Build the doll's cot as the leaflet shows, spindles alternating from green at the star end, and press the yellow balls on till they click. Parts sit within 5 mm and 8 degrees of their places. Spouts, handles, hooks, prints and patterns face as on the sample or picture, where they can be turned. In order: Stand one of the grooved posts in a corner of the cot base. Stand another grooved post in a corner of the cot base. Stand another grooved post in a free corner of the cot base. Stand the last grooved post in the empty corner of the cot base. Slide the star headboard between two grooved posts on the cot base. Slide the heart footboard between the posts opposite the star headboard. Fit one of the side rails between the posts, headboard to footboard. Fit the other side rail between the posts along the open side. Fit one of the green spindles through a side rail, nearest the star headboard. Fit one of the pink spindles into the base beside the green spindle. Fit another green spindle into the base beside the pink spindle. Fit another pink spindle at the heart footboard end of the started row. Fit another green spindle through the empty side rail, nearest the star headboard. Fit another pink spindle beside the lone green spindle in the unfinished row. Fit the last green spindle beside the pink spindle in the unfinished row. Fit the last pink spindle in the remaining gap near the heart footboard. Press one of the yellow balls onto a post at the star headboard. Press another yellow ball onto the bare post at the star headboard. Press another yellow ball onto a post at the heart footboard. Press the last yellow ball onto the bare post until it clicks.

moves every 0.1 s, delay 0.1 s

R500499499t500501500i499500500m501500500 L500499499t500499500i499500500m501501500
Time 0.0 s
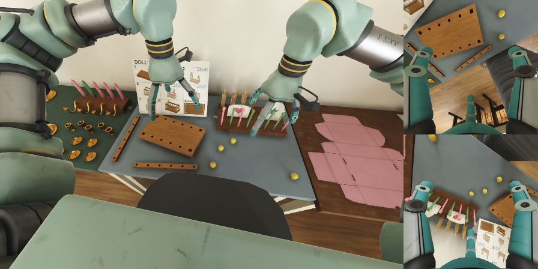C554 R551579327500600500402500518142t500418647i571541647m429541647e612537296 L477574338500600500598500482142t500582647i571459647m429459647e409529327 E510554

Rt500509500i492496500m508496500 L494498497t500491500i492505500m508505500
Rt500512500i490494500m510494500 L484498495t500488500i490506500m510506500
Rt500511500i491494500m509494500 L468497492t500489500i490506500m510505500
Rt500508499i491495499m509495499 L454497490t500492500i491505500m509505500
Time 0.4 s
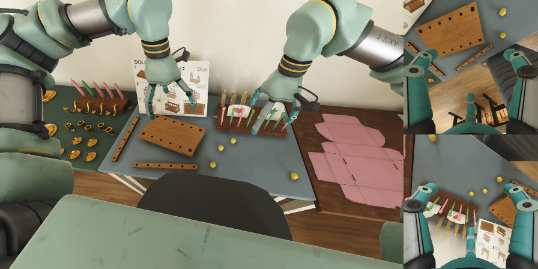C554 R551579327500600500402500518128t500428647i562536647m438536647e612537296 L473574337500600500598500482128t500572647i562464647m438464647e407529326 E510554

Rt500506500i491495500m509495500 L443496487t500494500i490506500m510505500
Rt500505500i491495500m509495500 L438496486t500495500i490506500m510506500
Rt500506500i490494500m510494500 L437496486t500495500i490505500m509506500
Rt500507500i490494500m510494500 L437496486t500493500i490506500m510506500
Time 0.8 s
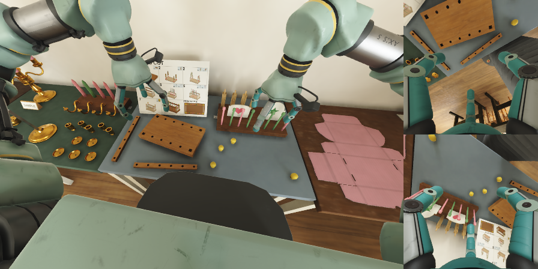C554 R551579327500600500402500518107t500436647i552530647m448530647e612537296 L453573333500600500598500482106t500564647i551471647m449470647e390530315 E510554

Rt500508500i490494500m510494500 L439496487t500492500i490506500m510506500
Rt500508500i490494500m510494500 L441496487t500492500i490506500m510506500
Rt500508500i490494500m510494500 L451497489t500492500i490506500m510506500
Rt500508500i490494500m510494500 L463497491t500491500i490506500m511506500
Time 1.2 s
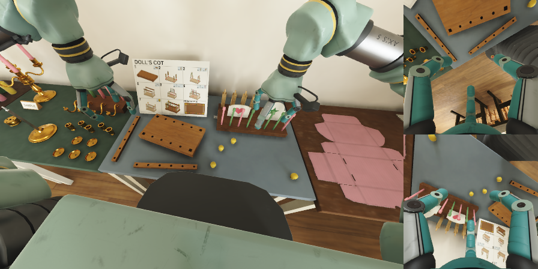C554 R551579327500600500402500518082t500446647i540523647m460523647e612537296 L431572329501600500598499482082t500555647i540477647m460477647e374533298 E510554

Rt500508500i489494500m511494500 L479498494t500491500i489506500m511506500
Rt500511500i489494500m511494500 L491498497t500489500i489506500m511506500
Rt500512500i489494500m511494500 Lt500488500i495503500m505503500
Rt500512500i489494500m511494500 Lt500488500i495503500m505503500
